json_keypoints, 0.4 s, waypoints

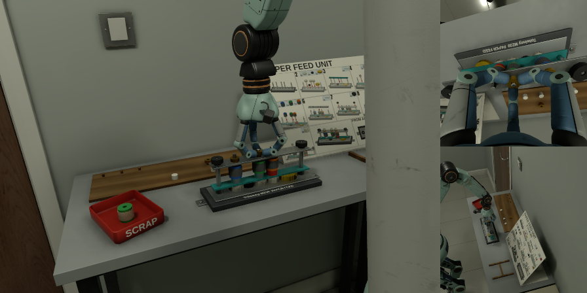R 402 64 90, 0 0 -100, 68 73 0, 16, tips 0 -16 132, 14 8 131, -14 7 132. Base. Camera -199 371 357, 89 -31 -34, -36 -93 -7
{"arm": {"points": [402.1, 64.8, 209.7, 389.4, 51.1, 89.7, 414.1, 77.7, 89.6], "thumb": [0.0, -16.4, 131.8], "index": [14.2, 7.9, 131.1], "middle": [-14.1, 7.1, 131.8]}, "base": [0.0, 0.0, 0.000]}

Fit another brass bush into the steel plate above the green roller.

{"arm": {"points": [390.2, 65.7, 208.9, 396.9, 57.3, 88.8, 411.5, 73.2, 90.5], "thumb": [0.0, -14.4, 129.8], "index": [11.7, 5.9, 129.6], "middle": [-10.6, 5.1, 129.8]}, "base": [-0.1, 0.0, 0.000]}
